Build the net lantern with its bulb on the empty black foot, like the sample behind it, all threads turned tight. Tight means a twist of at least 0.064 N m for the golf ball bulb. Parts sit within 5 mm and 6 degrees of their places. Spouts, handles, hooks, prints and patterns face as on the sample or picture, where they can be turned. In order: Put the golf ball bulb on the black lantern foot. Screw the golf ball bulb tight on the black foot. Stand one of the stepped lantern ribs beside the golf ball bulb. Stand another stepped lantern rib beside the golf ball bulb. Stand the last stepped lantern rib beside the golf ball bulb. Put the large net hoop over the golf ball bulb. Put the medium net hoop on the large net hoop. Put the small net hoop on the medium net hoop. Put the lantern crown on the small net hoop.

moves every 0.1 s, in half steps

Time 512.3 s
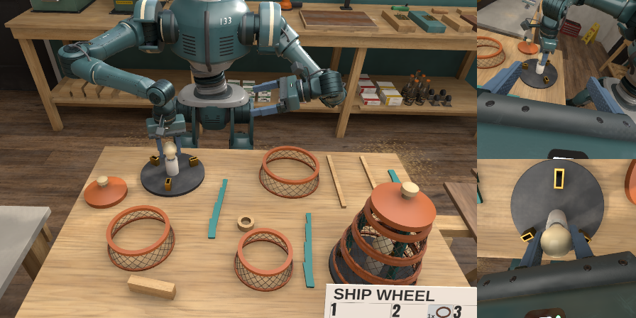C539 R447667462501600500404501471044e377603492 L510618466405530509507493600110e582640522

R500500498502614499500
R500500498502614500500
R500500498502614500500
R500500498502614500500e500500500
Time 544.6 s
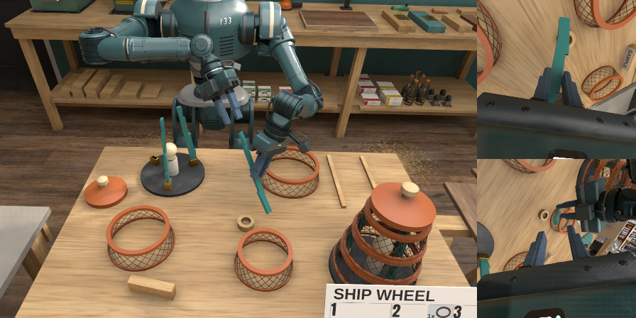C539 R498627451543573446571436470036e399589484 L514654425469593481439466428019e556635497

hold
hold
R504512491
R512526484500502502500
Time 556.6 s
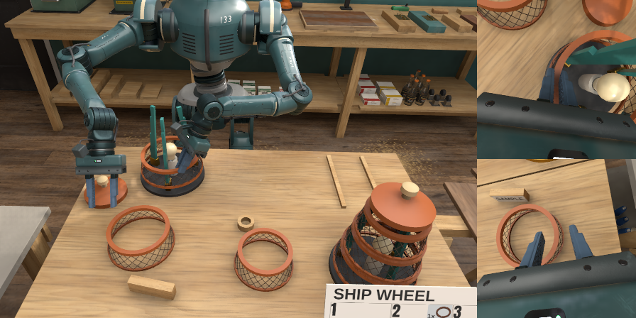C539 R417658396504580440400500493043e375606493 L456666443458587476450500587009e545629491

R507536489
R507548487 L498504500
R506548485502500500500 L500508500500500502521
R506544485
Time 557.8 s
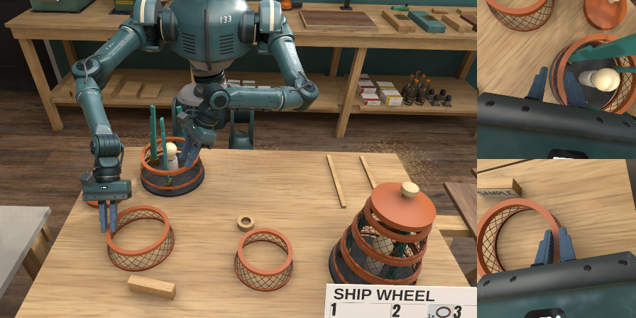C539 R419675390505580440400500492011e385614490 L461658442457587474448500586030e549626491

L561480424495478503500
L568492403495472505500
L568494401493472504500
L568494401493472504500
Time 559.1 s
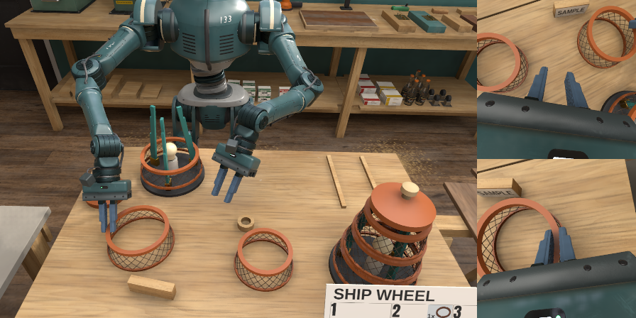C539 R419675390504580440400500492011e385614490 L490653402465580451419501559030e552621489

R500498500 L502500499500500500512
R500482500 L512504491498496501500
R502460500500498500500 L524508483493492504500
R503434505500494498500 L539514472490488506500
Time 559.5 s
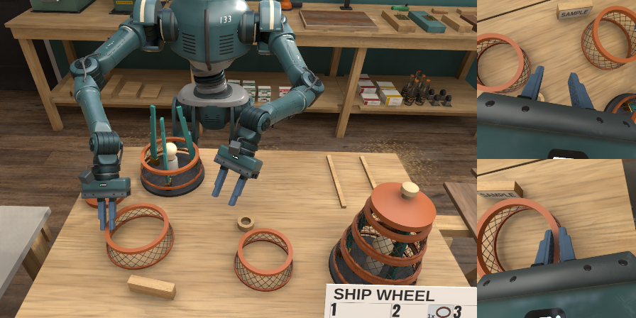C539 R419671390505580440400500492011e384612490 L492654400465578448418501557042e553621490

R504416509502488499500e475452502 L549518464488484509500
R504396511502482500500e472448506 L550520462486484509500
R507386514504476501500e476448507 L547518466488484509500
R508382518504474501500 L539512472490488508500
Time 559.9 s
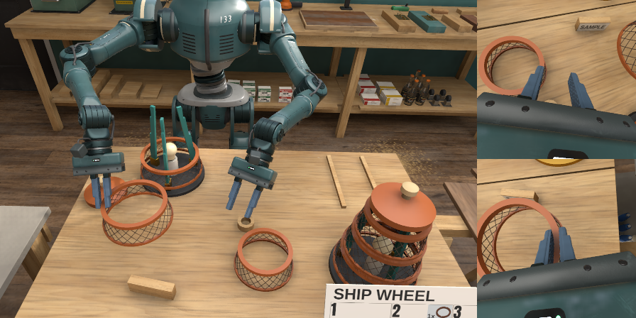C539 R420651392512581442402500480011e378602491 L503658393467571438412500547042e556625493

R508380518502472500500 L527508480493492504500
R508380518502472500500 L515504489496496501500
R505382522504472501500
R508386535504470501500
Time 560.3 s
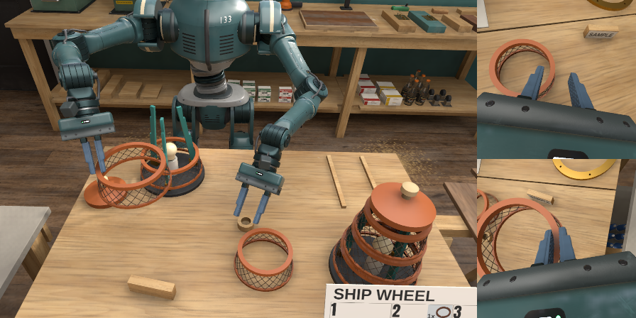C539 R421629396521582447407499463011e376592492 L506659390468568434410500544042e557626493

R513394550502468499500
R518408572500464498500
R519430593499460498500
R524456610499460498500
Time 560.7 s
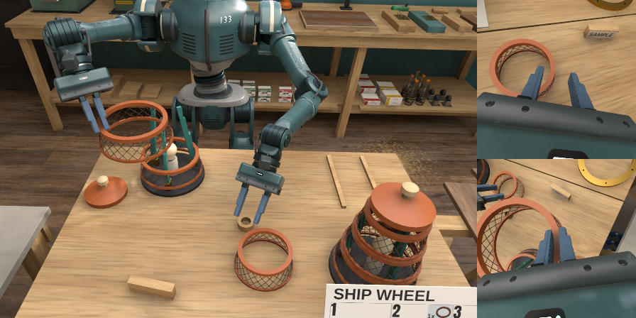C539 R425607411535582455421500438011e369586497 L506659390468568434410500544042e557626493

R524478618499462498500
R525494621499464498500
R524500618499464496500
R522506608499468496500e456508547
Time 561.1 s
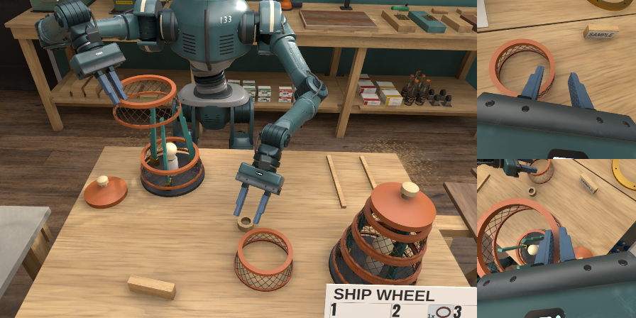C539 R429603432546581463438499422011e357589507 L506659390468568434410500544042e557626493

R516512588500474498500e466506539
R512522556500484498500e478514526
R507530524e486516515
R503524507
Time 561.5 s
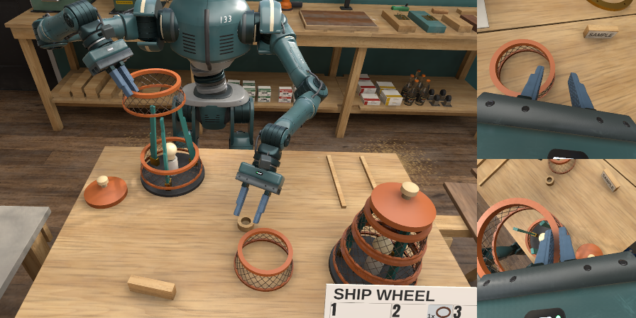C539 R432607448552580470451499413011e352591514 L506659390468568434410500544042e557626493

R500510500502500500500
hold
hold
R515504495498500500500 L497516493
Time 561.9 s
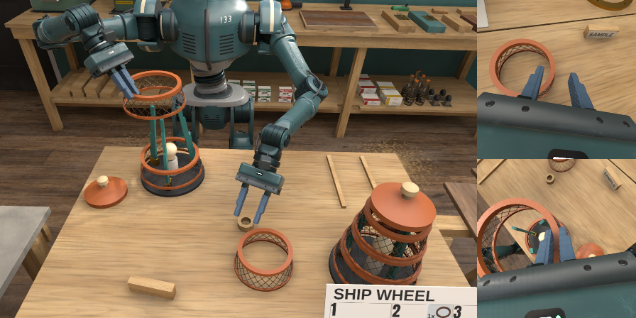C539 R432608448552580471451500413011e352591514 L506659390468568434410500544042e557626493

R529512488 L495530486
R534536485498500501500 L494542480
R528558486 L495542478
R516576493 L492538482
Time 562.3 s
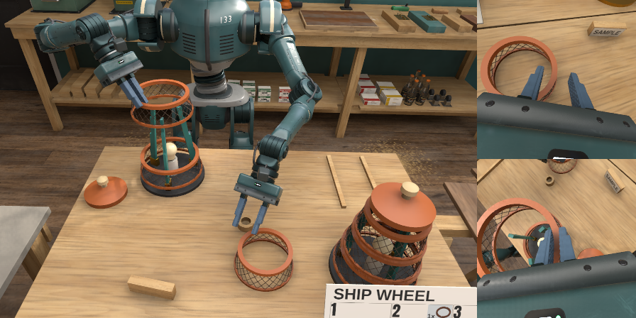C539 R438615446552580469451498413011e354593510 L505667386468568434410500544042e551627492

R505586497 L491532484500498500500
R498590500 L493528484
R498590500 L495524486500500502460
R498582500 L497514493498500500460
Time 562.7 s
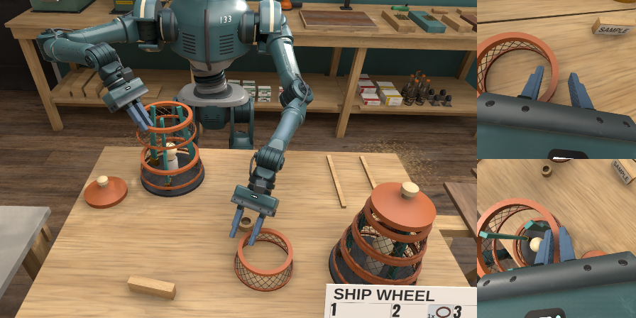C539 R438633445552580469451498413011e353600512 L504673383468568434410500543039e545628490

R500574500 L500506498500500500461
R500558502 L498500500500500500500
R498544500
R498534500
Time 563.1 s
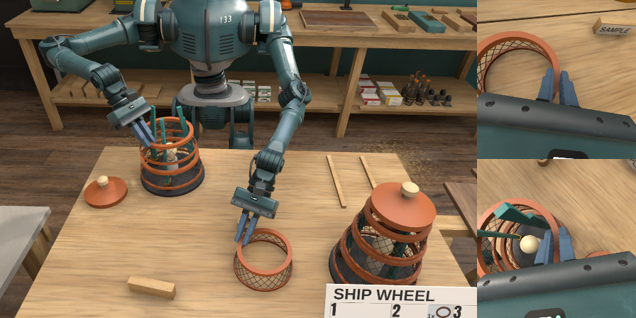C539 R438645445552580469451498413011e353605513 L504674383468568434410500543011e544628490

R500528500
R500516500
hold
hold
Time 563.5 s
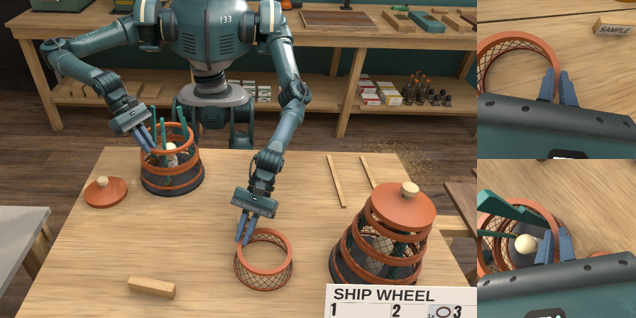C539 R438650445552580469451498413011e353607513 L504674383468568434410500543010e544628490

hold
hold
R502500500 L500482502
R504502501e500494498 L496462507
R503504503 L487438520500504500500
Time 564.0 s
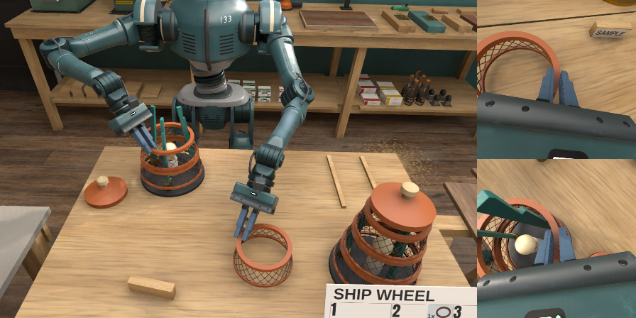C539 R438650445552580469451498413011e353607513 L503670383468568434410500543010e546627490

R501504502500500500519 L477428536500508500500
L463420555500510500500
L453418569500512498500e539496511
L448416574502514499500e529490507
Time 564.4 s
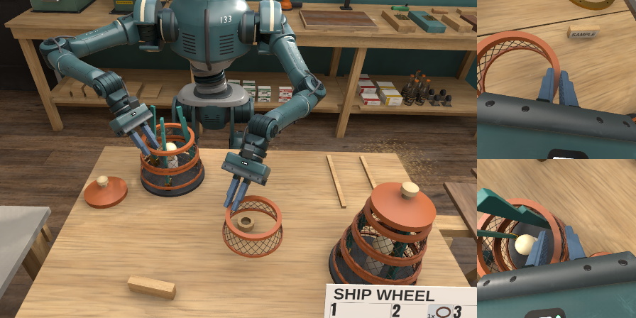C539 R439651446552580469451498413030e353606513 L495652396464568437413500550010e555625492

R498498501 L448416574502516500500
R493484504 L445414576502516500500
R486466509500502502528 L447414576502514500500
R471450510500508502500 L445412578502514500500
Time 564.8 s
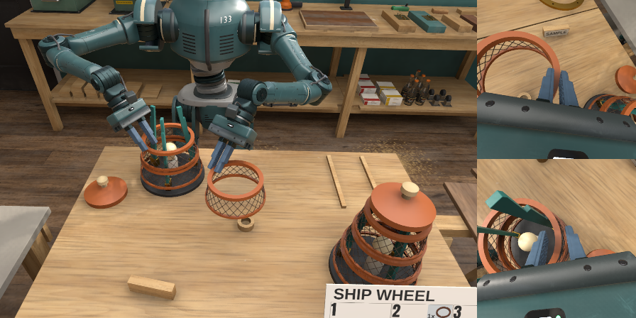C539 R437646447551580469450498413035e352605514 L484634411458569441419500558010e559621492

R457448508504520501500 L445414576500516498500
R442466501507540504500 L445414576500516498500
R432490492511556507500 L445418576502514500500
R423512488511566505500 L445422579502516500500
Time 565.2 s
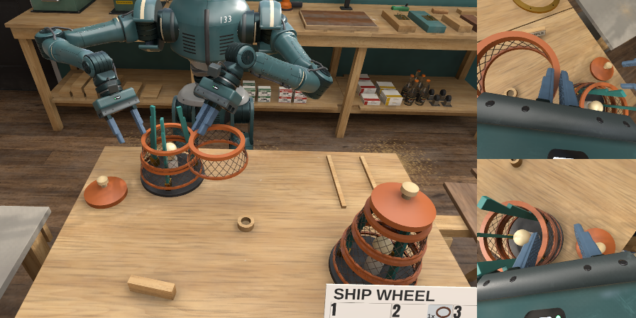C539 R424641446537583459426500432058e348601519 L473617427452570447425500567010e558614490

R415526486507570504500 L441428585500518500500
R407540486503570503500 L436440592500522500500
R403550486501568502500 L432452597500524500500
R415554486500558500500e489504522 L432468599500526502500
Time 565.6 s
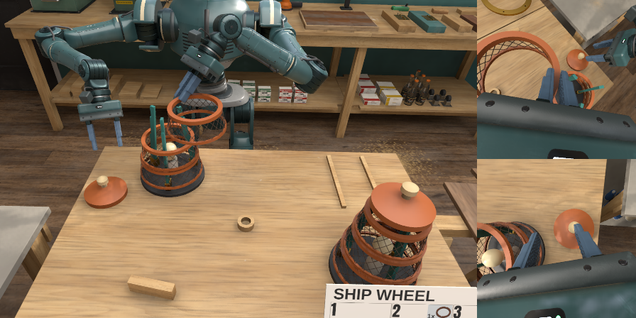C539 R405649443513585449403500475058e345602525 L460605447444570455437500577010e552608487

R432554490500546500500 L429480603500526502500
R459546492500528500500 L428492604500528502500
R482538498 L431498601498528501500
R496522499500502500500 L438504590499526504500
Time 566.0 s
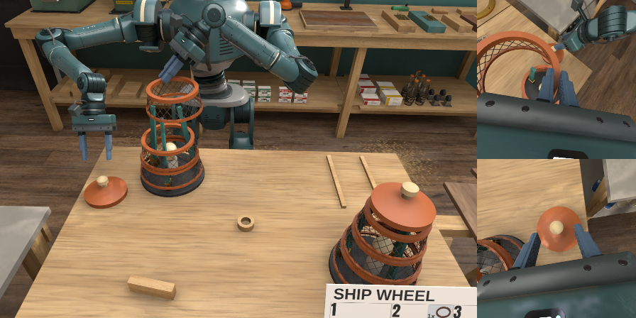C539 R397658442505585447400500492058e344604527 L445604468435568466453500588010e544607484

L450508575500522502500
L468518548500514502500
L484526523
L494520507
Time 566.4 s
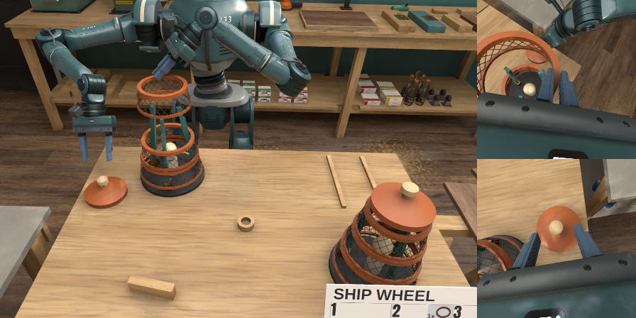C539 R397659442504585447400500492058e344604527 L439608477432567471460500592010e539609484

L500508500
hold
hold
R501516494 L499514494500502498500
R503534488500502502500 L496530489
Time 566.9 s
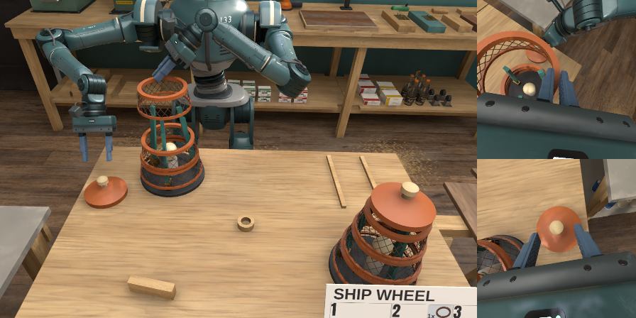C539 R398659442505585447400500492058e344604526 L439609476432568471461500592010e540610484

R503548486 L496550491
R504548484 L499562496
R504544484 L502558500
R501538486 L502546500
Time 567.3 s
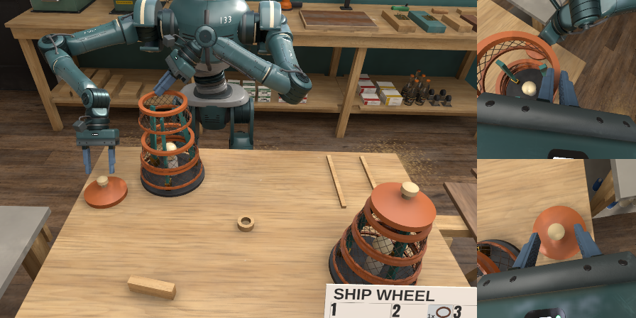C539 R398669438503585447400500493058e347608523 L438620475432568472461500592010e542617486

R501534488 L500538500
R500528490500500500460 L500536500
R501518494500500500460 L500532500
R500506498500500500460 L502532500
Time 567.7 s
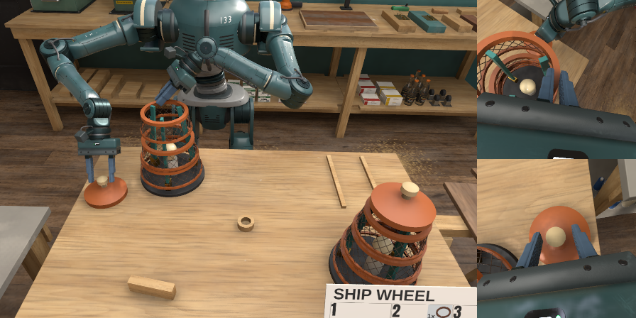C539 R399675436503585447400500493046e348610521 L438628475432568472461499592010e543622488

R500500500500500500460 L502530500
R500500500500500500463 L500526502
L498516501
L500506500
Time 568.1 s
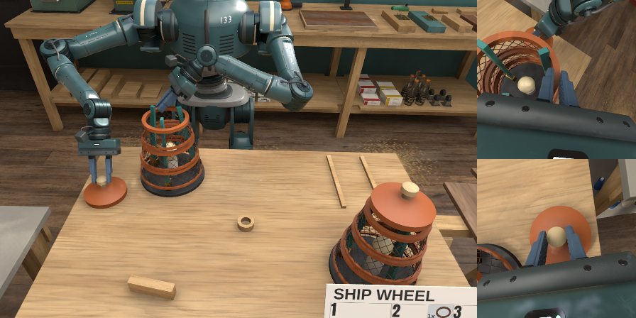C539 R399675436504585447400500493031e348611521 L438633475432568472461500592010e544625489

hold
hold
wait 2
R500482502
R501460502 L498500500
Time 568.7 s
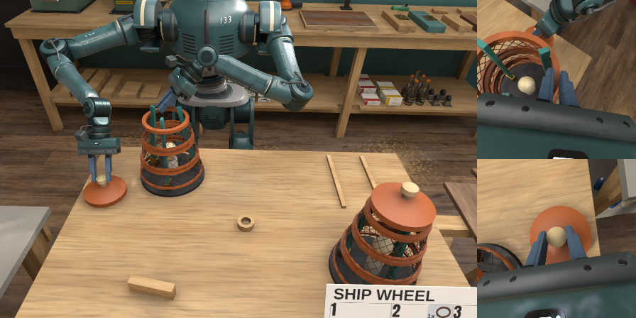C539 R399673437504585447400500493031e348610521 L439633475432568472461500592010e545625489

R507434504500496500500 L500502500
R512416509500492500500 L500504500500500500520
R517398514500490500500e489460510 L500504500
R523390518500488500500
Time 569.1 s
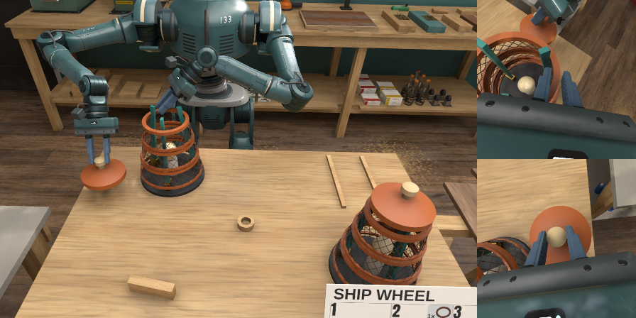C539 R401655439506585448401499487031e346605523 L438634475432568472461499592024e545625489

R528384521500484500500
R528386521502484499500 L501498502
R528382521500484498500 L511484505
R531384524500482500500 L523466507
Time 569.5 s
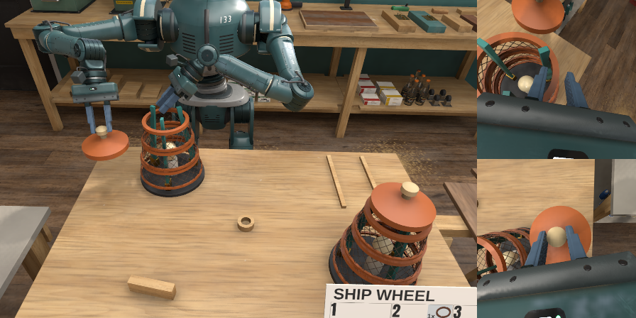C539 R406634443512585449403500477031e346597523 L439633476432568472461499592030e545625489

R540392532500478500500 L540450503500494500500
R547400538500474500500 L556440497500488500500
R548416540500472500500e509466490 L578438475500472500500
R547434538500472498500 L592442456498458500500
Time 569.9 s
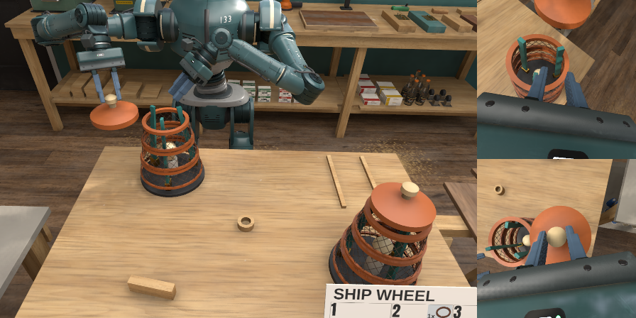C539 R416611451521585453409500458031e347591521 L453620473437568462448500586030e552619489

R538454529500478498500 L603444444498452501500
R528472521500484500500 L601446444498452501500
R514486511 L594452450497456503500
L577458458495462503500
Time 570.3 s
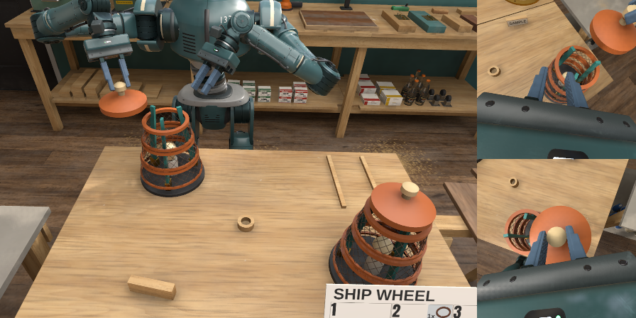C539 R421606455526585455414500450031e349588519 L473609462451566443424500565030e563612492

L559468468496472501500
L540478478498482501500
L521490488500490500500
L507498496500496500500
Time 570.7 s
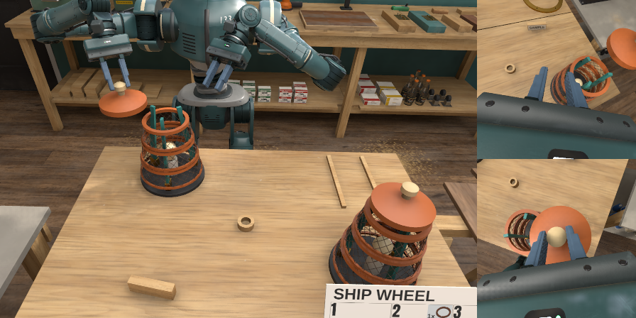C539 R421606455526585455414500450031e349588519 L481605458458565436416500555030e567609494

L498500500
hold
hold
hold
R516500504
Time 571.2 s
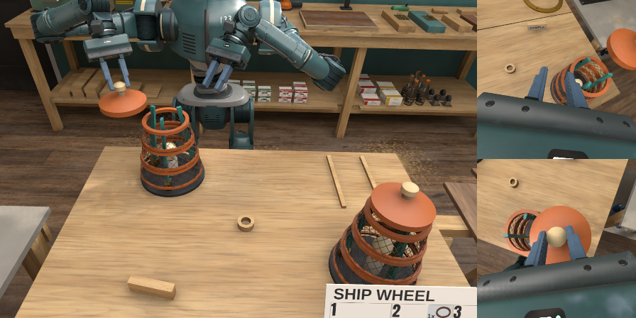C539 R421606455526585455413500450031e349588519 L481605458458565436416500555030e567609493

R535500508
R557502511498498500500
R571504514
R580504517
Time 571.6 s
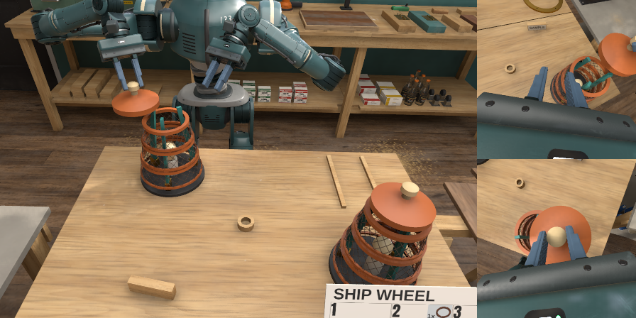C539 R431606457527585454414500449031e353587513 L481605458458565436417500555030e567609493

R582504517
R573506515
R555510511
R529520507500498500500e518494486
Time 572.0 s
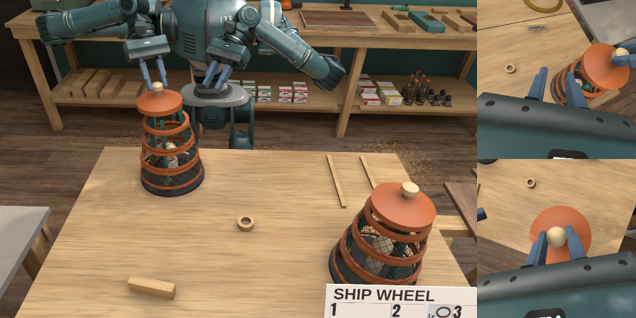C539 R446608460527585454414500449031e362584504 L481605458458565436417500555030e567609493

R512528503
R500526500
R500522500
R500520500
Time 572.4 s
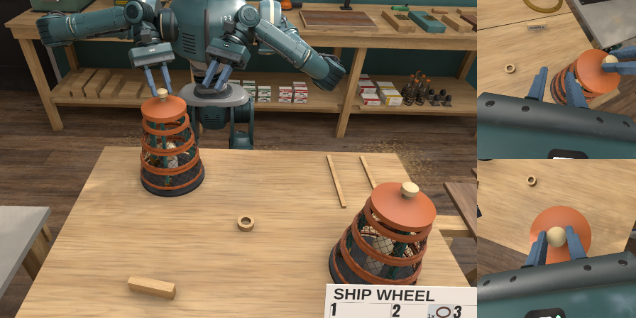C539 R448613461527585455414500449031e362586504 L480605458458565436417500555030e567609493

R500518500
hold
hold
hold
R500500502
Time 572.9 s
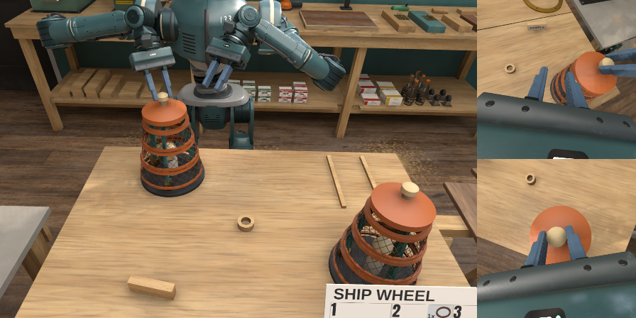C539 R448616461527585455414500448031e361587504 L481605458458565436417500555030e567609493

hold
R500502502
R500504500500500500517
hold
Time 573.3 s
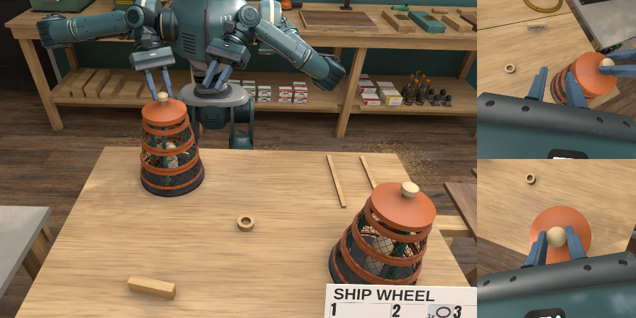C539 R448616461527585455414500448034e361587504 L481605458458564436417500555030e567609493

R500502500
hold
R500496502
R496482507
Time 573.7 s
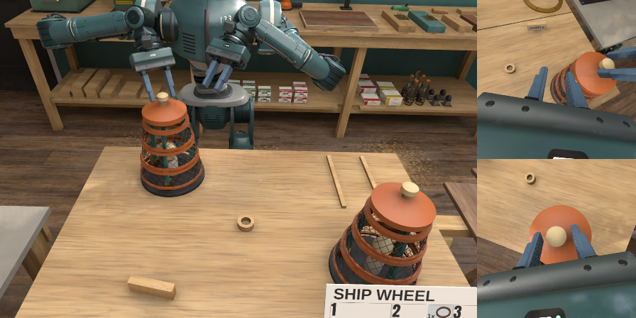C539 R447616461527585455414500448048e361587504 L481605458458565436417500555030e567609493

R491464512500502500500
R474450516498506500500
R453446516494512501500
R419462506490522500500
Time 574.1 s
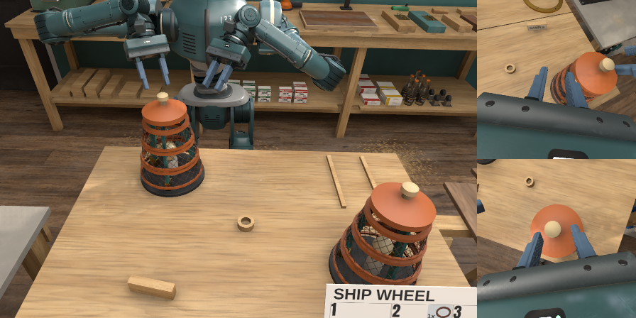C539 R442607464525584452412499452048e358584508 L481605458458564436417500555030e567609493

R391482493486532499500
R372496487482540498500
R374498485479542495500
R388498486479542495500
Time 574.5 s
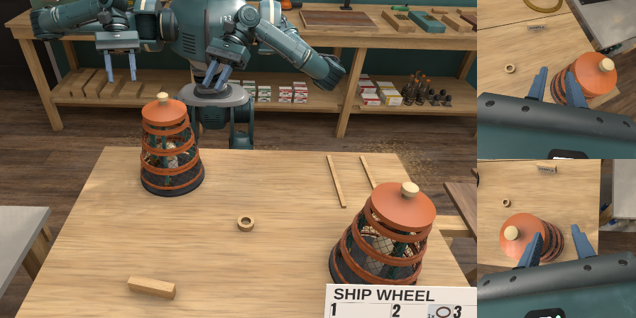C539 R418604461512576437403497477048e346588525 L480605458458564436417500555030e567609493

R404496490481538495500
R428498491484530496500
R450498495488520497500
R476498497494510501500
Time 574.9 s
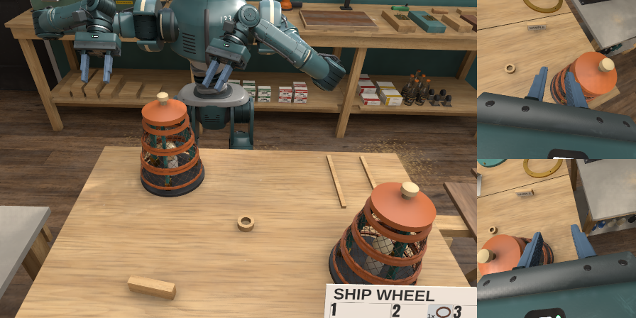C539 R403604460500569427400498498048e340591536 L481605458458564436417500555030e567609493

hold
hold
hold
hold
